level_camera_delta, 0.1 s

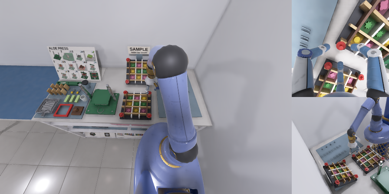R 36 625 484, -2 100 1, -100 -2 3, 62, tips 0 -39 147, 33 19 146, -34 20 146. Base. Head 1 57. Camera 733, 0 84 54, 100 0 0

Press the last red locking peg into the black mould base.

R523465494500500500499t500499500i500500500m500500500 B500500500
